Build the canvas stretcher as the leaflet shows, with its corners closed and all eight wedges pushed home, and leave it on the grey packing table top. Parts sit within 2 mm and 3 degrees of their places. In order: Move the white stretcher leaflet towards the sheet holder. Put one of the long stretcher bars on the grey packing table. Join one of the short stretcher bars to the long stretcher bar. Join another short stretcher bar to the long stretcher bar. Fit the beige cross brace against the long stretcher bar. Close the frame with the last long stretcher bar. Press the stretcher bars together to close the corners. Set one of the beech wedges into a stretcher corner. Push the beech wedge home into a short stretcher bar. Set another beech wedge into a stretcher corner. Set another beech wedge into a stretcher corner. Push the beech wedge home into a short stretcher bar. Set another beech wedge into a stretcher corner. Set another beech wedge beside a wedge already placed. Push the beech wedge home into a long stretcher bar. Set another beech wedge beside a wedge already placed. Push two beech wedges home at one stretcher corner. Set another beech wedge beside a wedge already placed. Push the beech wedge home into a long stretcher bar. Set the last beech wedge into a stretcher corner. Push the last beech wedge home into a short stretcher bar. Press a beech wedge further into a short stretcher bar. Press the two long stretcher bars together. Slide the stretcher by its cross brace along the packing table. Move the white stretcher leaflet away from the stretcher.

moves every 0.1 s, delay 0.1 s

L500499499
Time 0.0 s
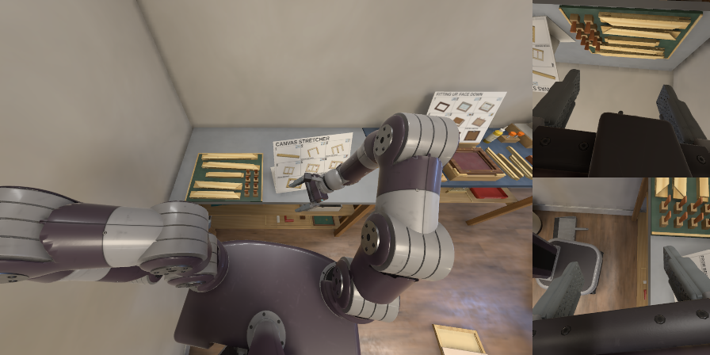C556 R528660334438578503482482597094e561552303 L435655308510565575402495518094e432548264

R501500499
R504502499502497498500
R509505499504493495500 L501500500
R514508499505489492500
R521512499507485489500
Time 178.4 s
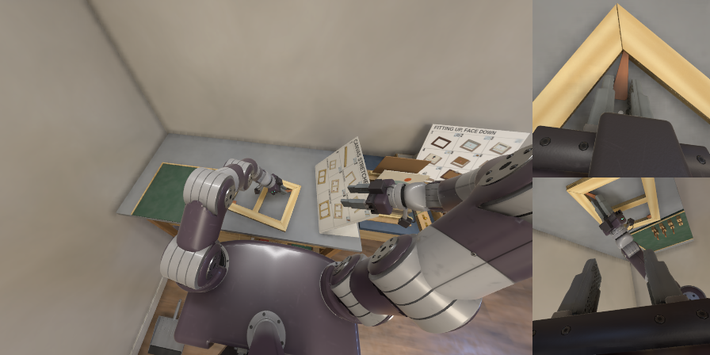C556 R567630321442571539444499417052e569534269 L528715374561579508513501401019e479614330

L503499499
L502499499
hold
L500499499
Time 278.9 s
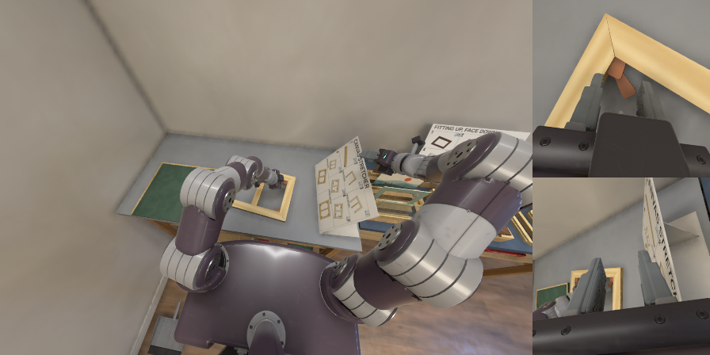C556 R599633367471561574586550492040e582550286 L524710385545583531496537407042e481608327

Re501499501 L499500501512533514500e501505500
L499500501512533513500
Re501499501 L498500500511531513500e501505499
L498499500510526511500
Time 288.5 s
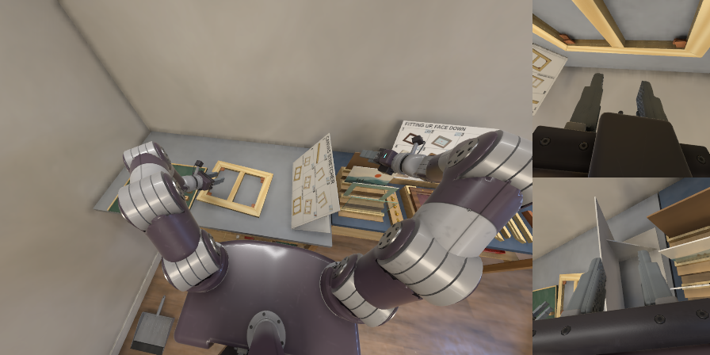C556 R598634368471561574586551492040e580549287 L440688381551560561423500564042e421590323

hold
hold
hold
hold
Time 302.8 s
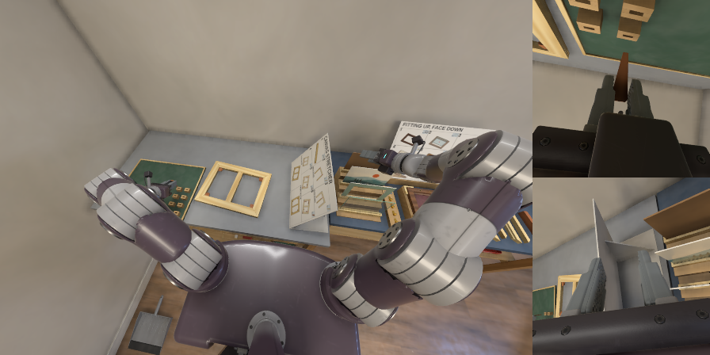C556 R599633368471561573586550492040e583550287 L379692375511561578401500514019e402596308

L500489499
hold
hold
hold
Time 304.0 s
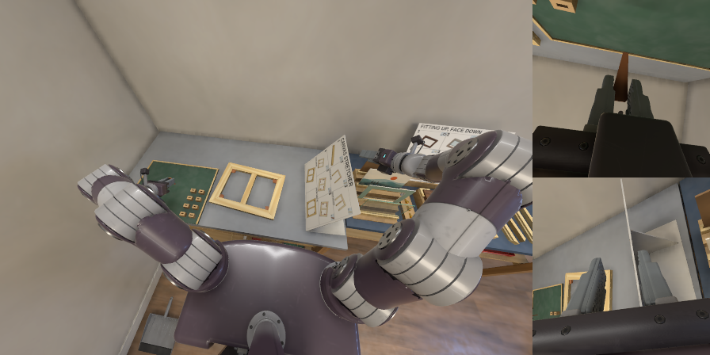C556 R600633367472562573586550492040e584550287 L380689375512561578401501515019e403594308

B500512500
hold
hold
hold
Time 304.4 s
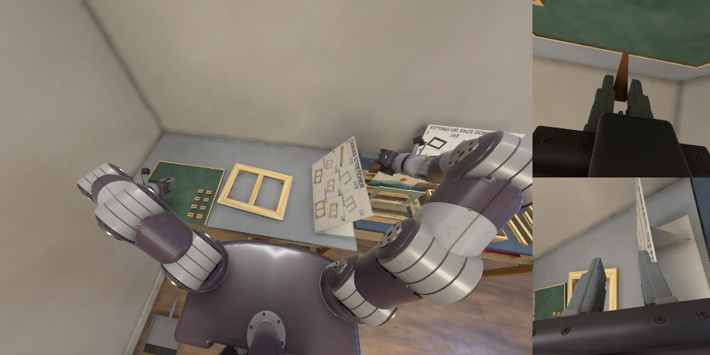C556 R600634367471561574586550492040e584550287 L380688375511561578401500515019e403594308

hold
hold
hold
hold
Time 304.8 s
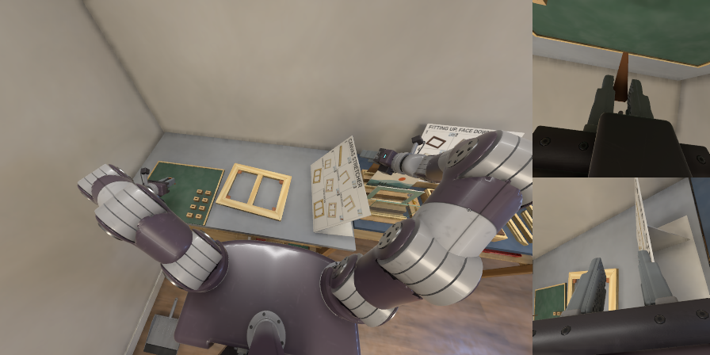C556 R599633368471561573586550492040e584550287 L379688375512561578401500515019e403594308

hold
hold
L499490498492499505500
L498480496483498511500
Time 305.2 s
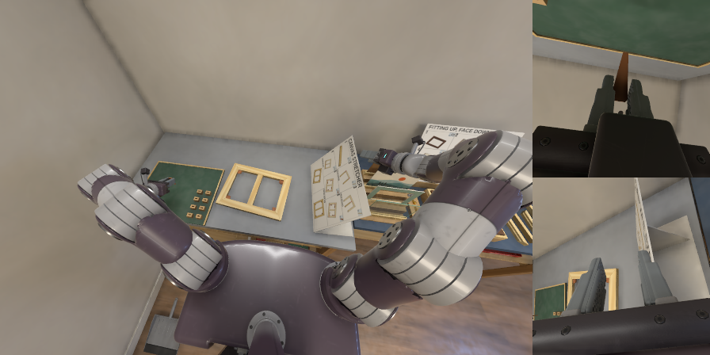C556 R599634368471561573586550492040e583550287 L379688375511562578401499514019e403591308

L505475493475499517500
L513475491471500521500
L522483491470502525500
L530492491472505528500
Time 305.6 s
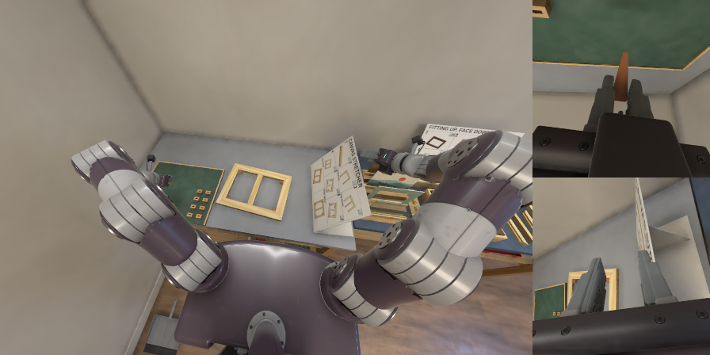C556 R599633368471561574586550492040e583550287 L382679373490586550404479517019e418571315

L538497492477510529500
L543498493482515528500
L541497495487522524500
L537497497491529521500
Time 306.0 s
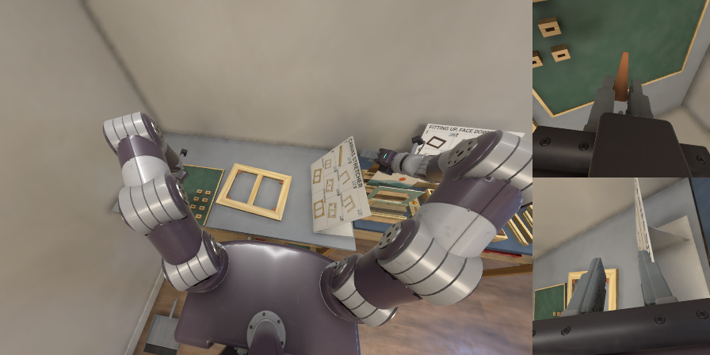C556 R599634367471561573586550492040e583549287 L399678370460587528424451543019e437566323

L535498499494533518500e526502498
L534498500496535516500
L534498501498535515500
L535499502498535515500
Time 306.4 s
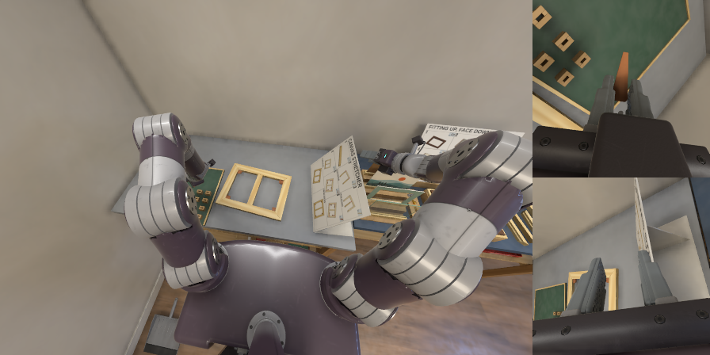C556 R599633367471561573586550492040e583550287 L414677370454578542470441575019e447567321

L536498502498535515500
L536498501499535515500
L536498500500535515500
L536499500500535515500
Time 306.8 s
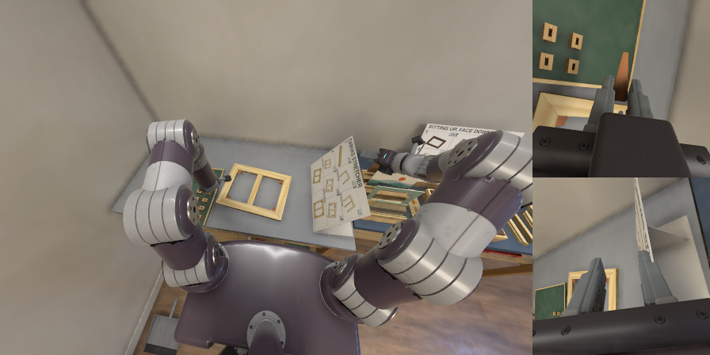C556 R599634367471561573586550492040e583550287 L430676371464569563526443578019e453569319

L536499499500535516500
L536498500500536516500
L536499499500535516500
L536499498501535516500
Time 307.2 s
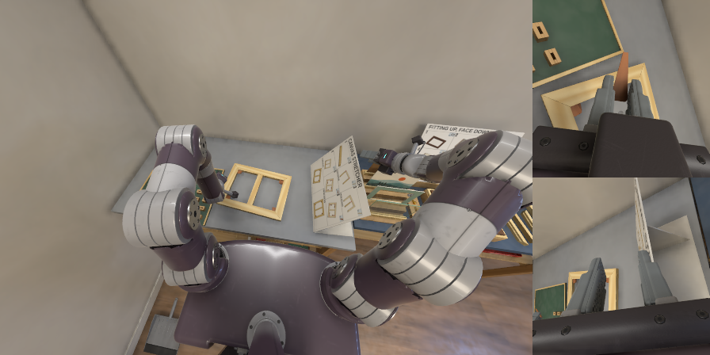C556 R599634368471561573586550492040e583550287 L446676371485563576574456551019e455571319

L536499498502535516500
L536499497502535515500
L535500497502536515500
L534500497502536515500
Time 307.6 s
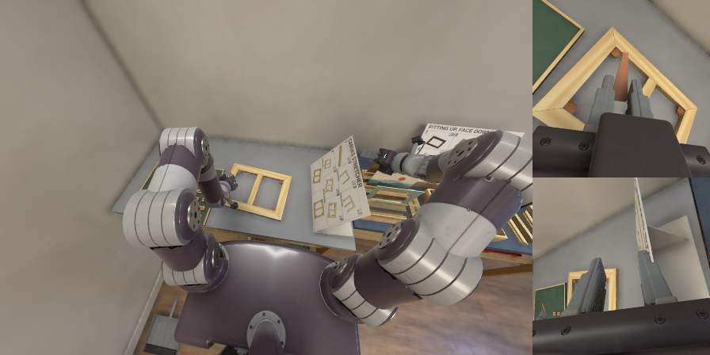C556 R599634368471561573586550492040e583550287 L462676370511560579597476505019e456572319

L533500496503536514500
L532500495503536514500
L531500495503536513500
L529500495502537512500
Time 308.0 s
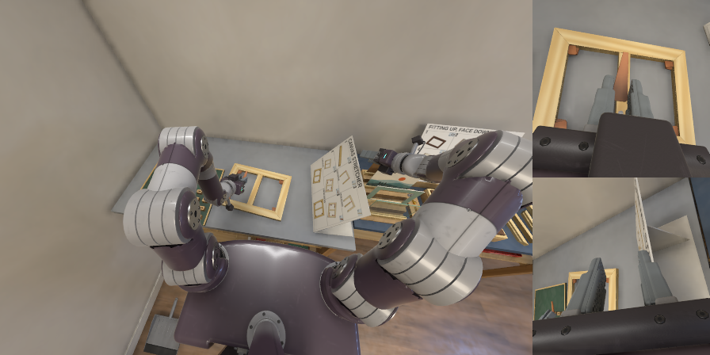C556 R599634368471561573586550492040e583550287 L477676368537563568588499453019e456571319

L527502494502537511500
L525505493502537510500
L523509493501537510500
L521512494501538509500
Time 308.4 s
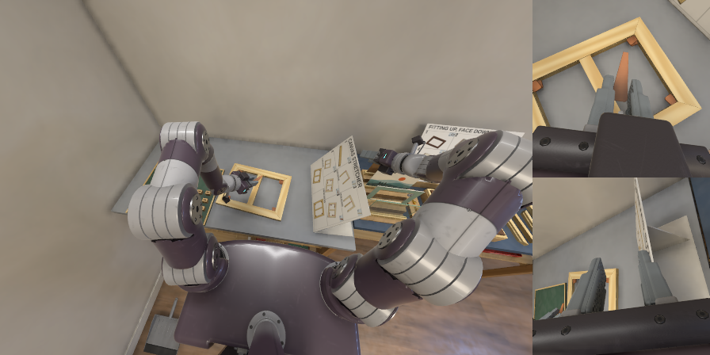C556 R599634368471561574586550492040e583550287 L490678366558569543549512414019e456571324

L519515493500538508500
L516518493500537508500
L513521493499537507500
L509524493498538507500
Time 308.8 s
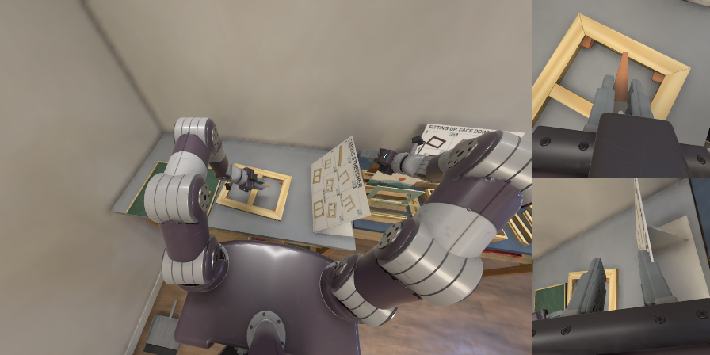C556 R599634367471561574586550492040e583549287 L499685363564577508493515401019e461578334

L502529492497538507500
L497533493496536507500
L495534494495530505500
L495533495494522504500
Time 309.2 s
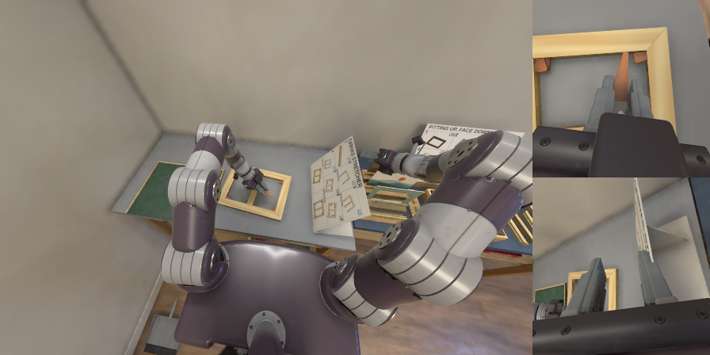C556 R599634367471561574586550492040e583549287 L500699360550581470441506419019e467594343

L497528496495512501500
L499521497497504499500
L499511498
L499503499500499499500
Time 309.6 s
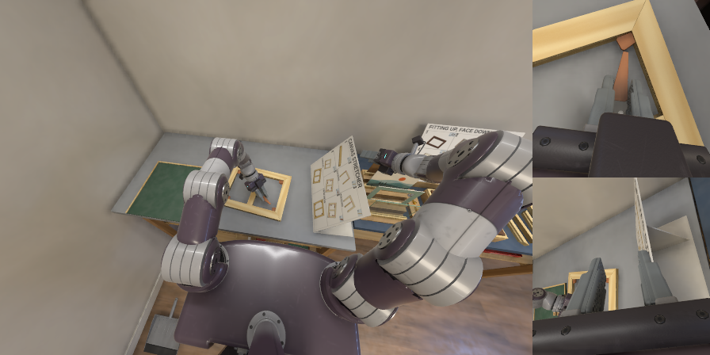C556 R599634367471561574586550492040e582549286 L499710358543579457429500430019e468607345

hold
hold
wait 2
L499499499
L498499499
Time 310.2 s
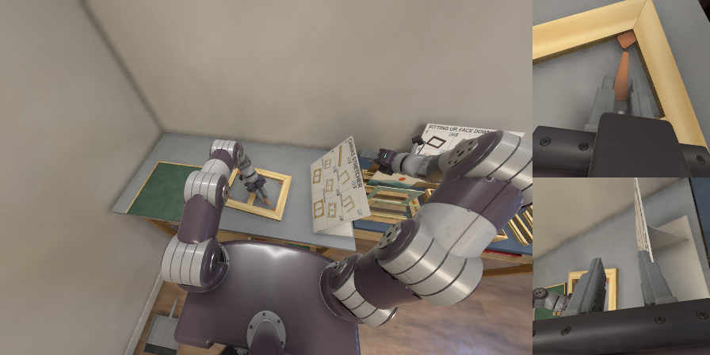C556 R599634367471561573586550492040e583549287 L499710359544579457430501429019e468607345

hold
hold
hold
L500502499
L501505499
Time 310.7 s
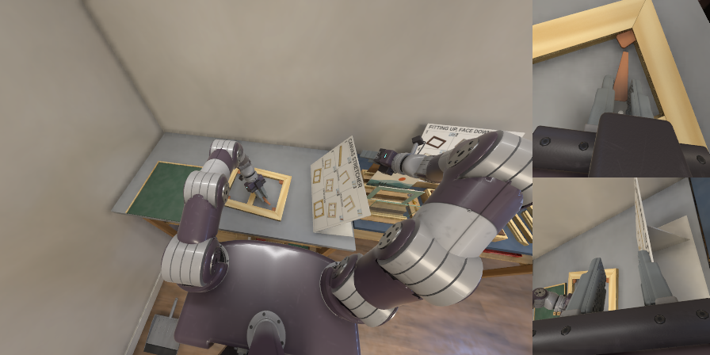C556 R599634367471561573586550492040e583549287 L499710359544579457430501429019e468608345

L501508498501500501500
L500509498
L500508498501499501500
L501507498
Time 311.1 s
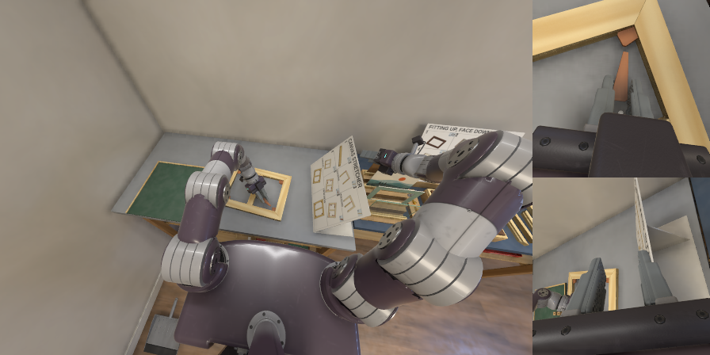C556 R599634367471561573586550492040e583549287 L499714358543580458430500429019e469610345

L500505498
L500503498501500500500
L501501498
L503500496
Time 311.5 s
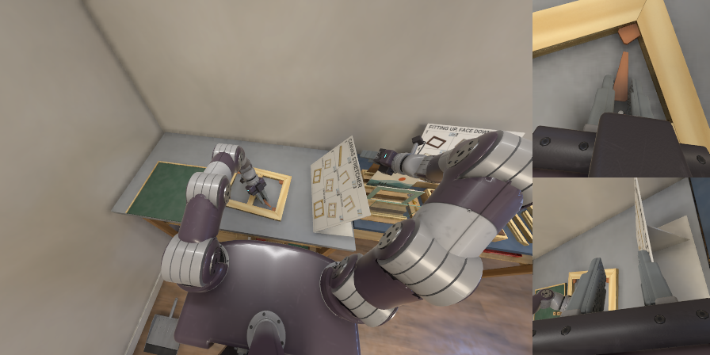C556 R599634367471561573586550492040e583549287 L500716358543581459430501428019e469611345

L505500494
L506500493
L507500492
L507500491
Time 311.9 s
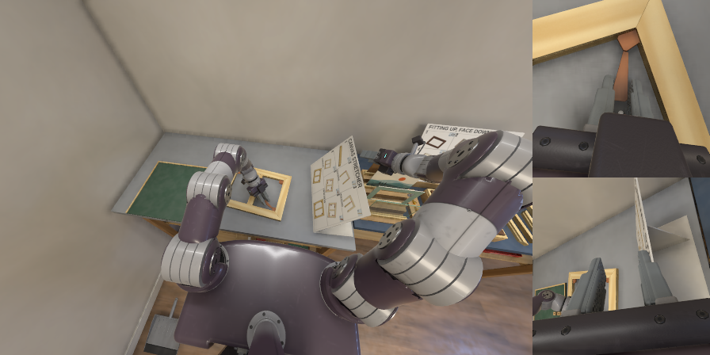C556 R599634367471561574586550492040e583549287 L502716356543581459430501428019e471610344

L506499492
L505499494
L504499496
L502499497
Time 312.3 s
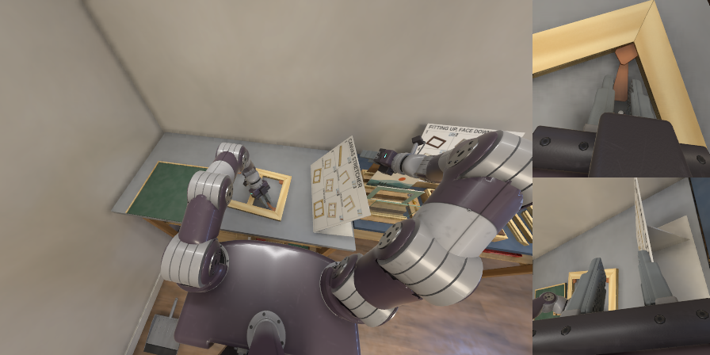C556 R599634367471561573586550492040e583549287 L505716353543581459430501428019e473609344

L502499497
L502499497
L502499497
L503499497
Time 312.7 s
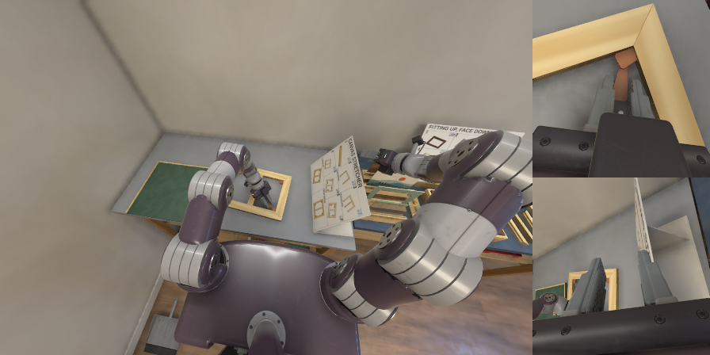C556 R599634367471561573586550492040e583549287 L506716352543581459430501428019e474609343

hold
hold
hold
L497499501500499500500
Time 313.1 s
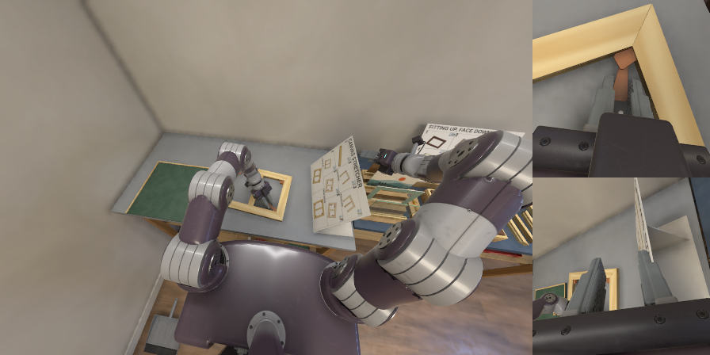C556 R599634367471561573586550492040e583549287 L507716352543581459430501428019e474609343

L494499504
L491499507501499500500
L489498509
L490496508
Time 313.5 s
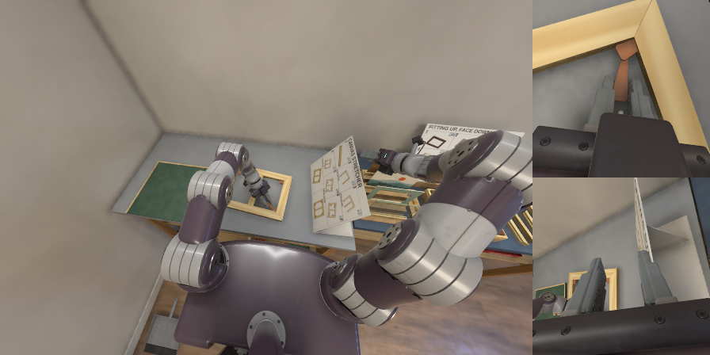C556 R599634367471561573586550492040e582549287 L503716355543581460431501427019e471609344

L492493507
L495490504
L498488500
L500490499
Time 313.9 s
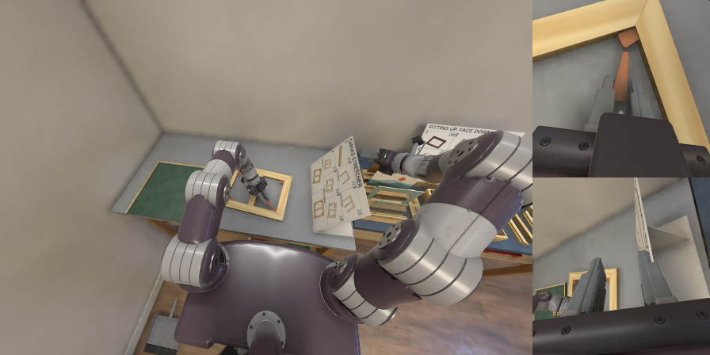C556 R599634367471561573586550492040e583549287 L501712357543581461431501427019e470606344

L501492499
L500495499
hold
hold
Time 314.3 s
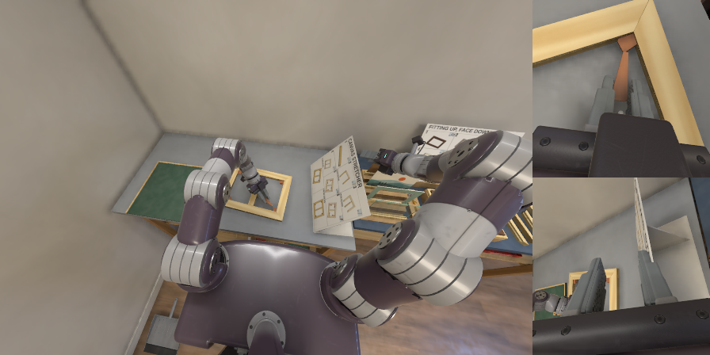C556 R599634367471561573586550492040e583549287 L502710357543581460431501427019e470605344

hold
L499502499
L499505499499500500500
L499507499499501499500
L499509499
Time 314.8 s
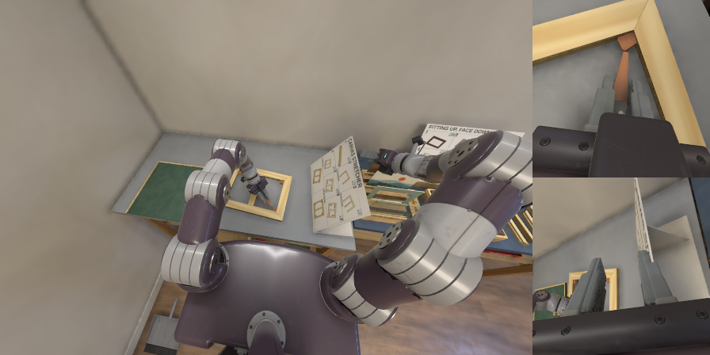C556 R599634367471561574586550492040e583549287 L501713357543580459431501428019e470608344

L499508500500500499500
L498507499499500499500
L498505499
L499503499
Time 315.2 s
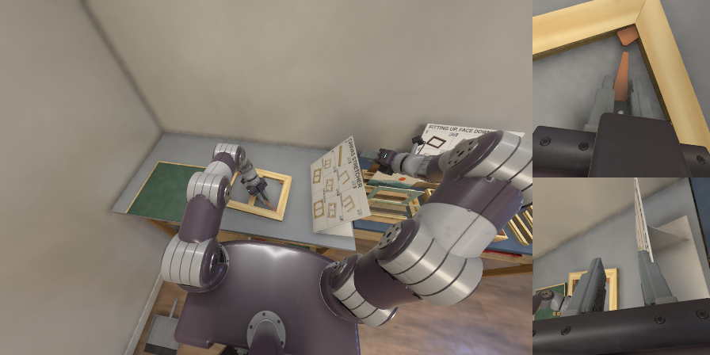C556 R599634367471561573586550492040e583549287 L501716357544579458430501428019e469612345

L501501498
L503500496
L505500494
L506500492
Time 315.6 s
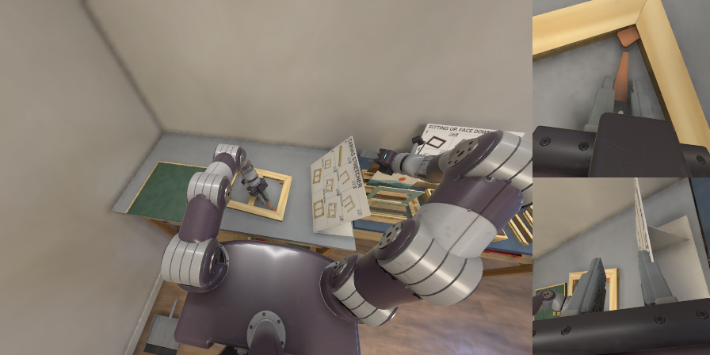C556 R599634367471561574586550492040e583549287 L502716356544579458430501428019e470612344

L507500492
L507499492
L506499493
L505499494
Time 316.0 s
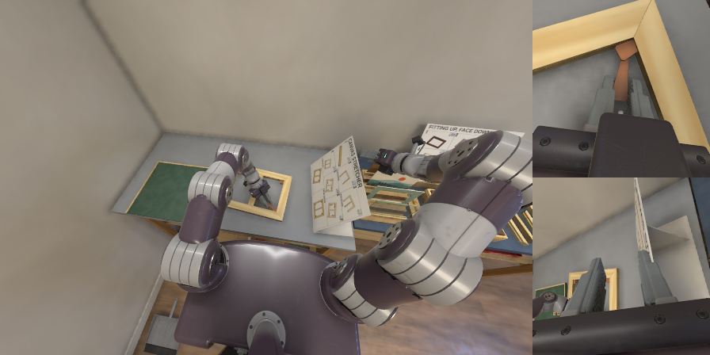C556 R599634367471561573586550492040e583549287 L505716353544579458430501428019e473610344

L503499496
L502499497
L502499497
L502499498
